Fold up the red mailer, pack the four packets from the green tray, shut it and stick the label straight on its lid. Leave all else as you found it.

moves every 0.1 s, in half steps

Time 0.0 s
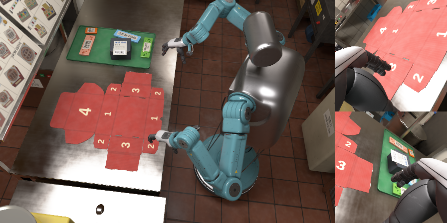C557 R519758501500600500413500549096t515488623i521606624m504606625e579717551 L508779388500600500587500451096t515512623i521394624m504394625e573775341

hold
R500496500 L500496500
R501482498e497508498 L501484498e496492502
R503466499e496508495 L501468498e495480504
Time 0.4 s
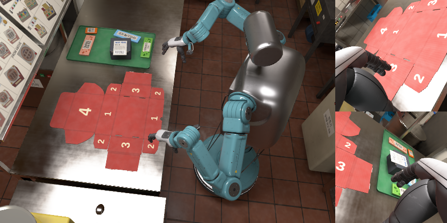C557 R519755500500600500413500548096t515488623i521606624m504606625e579717551 L508776388500600500587500451096t515512623i521394624m504394625e572775341

R503456499e500496493 L501456498e496464502
R501448498502500501500e502486489 L502448501e492456497
R500446500e503482488 L500446500500500500500e490454496
R499450502e504480490 L500448500e492456497
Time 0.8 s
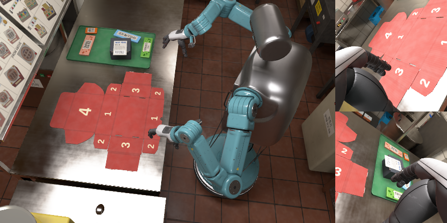C557 R520744500500600501413499548096t515488623i521606624m504606625e579715549 L508765388500600500587500452096t515512623i521394624m504394625e570766341

R500456500e505478492 L500454500e497460498
R501460498e505476492 L500460500e500460500
R498458499e504476490 L500456500e498458499
R497458501e504478490 L499456502e498458499
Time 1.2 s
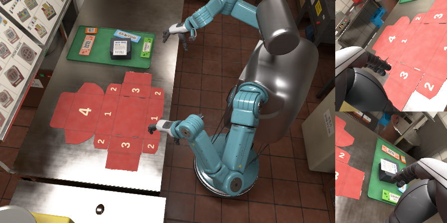C557 R520735500500600501413499548096t515488623i521606624m504606625e580710547 L509755388500600500587500452096t515512623i521394624m504394625e569757341

R499460502e504480490 L499458502e498458499
R499460502e502484489 L499460502e499462502
R500466500e503488488 L500466500e502466504
R498480499498500499500e500500488 L498478499e505476503
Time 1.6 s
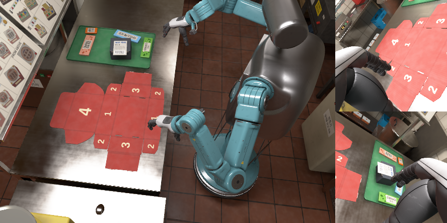C557 R519727501500600500413500549096t515488623i521606624m504606625e581706544 L508748388500600500587500452096t515512623i521394624m504394625e569748341

Re499512490 Le502492504
R499500502 L499500502
R499500502
hold
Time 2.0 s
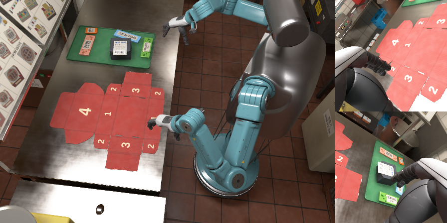C557 R519727501500600500413500549096t515488623i521606624m504606625e580708543 L508748388500600500587500452096t515512623i521394624m504394625e569748342

hold
B500501502
B503505511
B507512526
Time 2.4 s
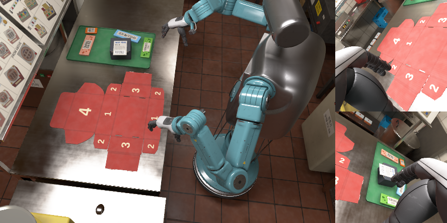C557 R517727498500600500411500546096t515488623i521606624m504606625e578708542 L509747385500600500589500454096t515512623i521394624m504394625e570748340

B510520542
B512527555
B514531563
B515532566
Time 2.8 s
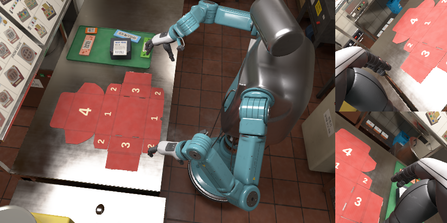C557 R499727468500600500405500530096t515488623i521606624m504606625e555707525 L511747356500600500595500470096t515512623i521394624m504394625e578748325

B514531564
B513529559
B511524550
B508517537
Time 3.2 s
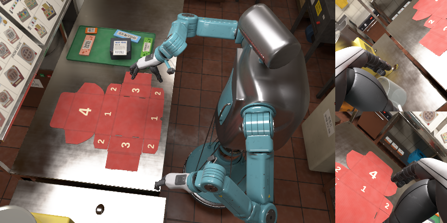C557 R487727437500600500401500513096t515488623i521606624m504606625e531707502 L518748328500600501599500487096t515512623i521394624m504394625e591748309

B505510521
hold
hold
hold
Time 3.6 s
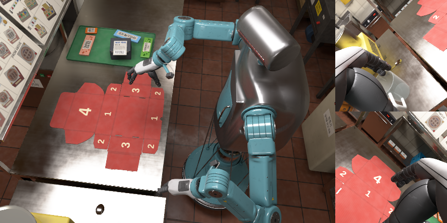C557 R486727434500600500401500511096t515488623i521606624m504606625e526707497 L519747326500600500599500489096t515512623i521394624m504394625e594748306

hold
hold
hold
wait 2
Li499500500m500504500
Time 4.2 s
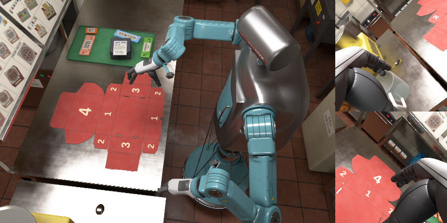C557 R486727434500600500401500511096t515488623i521606624m504606625e527707497 L519747326500600500599500489096t515512623i521394624m504394625e594748306

Li498500500m500524497
Li496500500m501551480
Li495500500m502556456
Lm502537456
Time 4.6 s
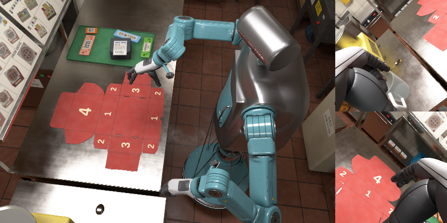C557 R486727434500600500401500511096t515488623i521606624m504606625e527707497 L519747326500600500599500489075t515512623i517395624m505450596e594748306

Lm501514471
hold
Lm500501494
hold
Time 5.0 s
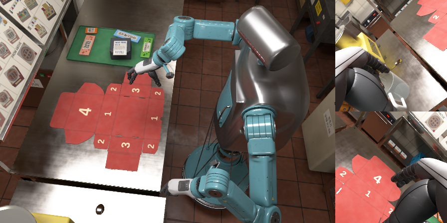C557 R486727434500600500401500511096t515488623i521606624m504606625e527707497 L519747326500600500599500489071t515512623i516396624m506456576e594748306

Ri499500500m500496500
Ri497500500m500476497
Ri496500500m501449480
Ri495500500m502444456
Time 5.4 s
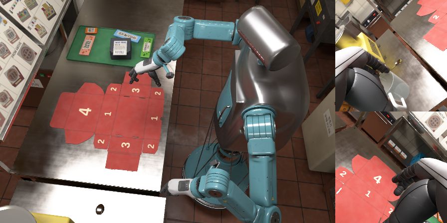C557 R486727434500600500401500511084t515488623i518605624m505569616e527707497 L519747326500600500599500489071t515512623i516396624m506456574e594748306

Rm502463456
Rm501486471
hold
Rm500499494
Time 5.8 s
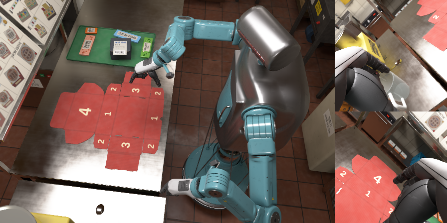C557 R486727434500600500401500511072t515488623i515605624m506544578e527707497 L519747326500600500599500489071t515512623i516396624m506456574e594748306

hold
hold
R494530539500496500500t500502501i500494502e508494555 L472520529500502500500t500499501i500503501
R489562581499494497500t500507502i500490502e519500600 L444540559499504497500t500493501i500508501
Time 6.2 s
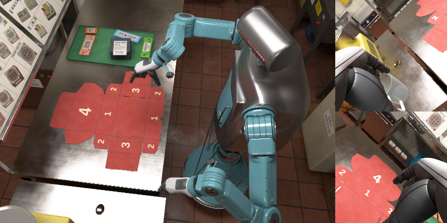C557 R486731439500600500400500509070t515488623i515603625m506544574e527707501 L516750329500600500599500488070t515512623i516398625m506456574e593747306

R487576603499494494500t500512501e529524611 L431546575498506496500t500488502i500513501
R488576601500492496500t500512501e535542598 L431546575499506497500t500486501
R489574595499492497500t500510500i500497500e540544590 L434548570501506498500t500497501i500498499
R489572592499494497500i500497500e545544581 L435548568501504498500t500505499e427472496
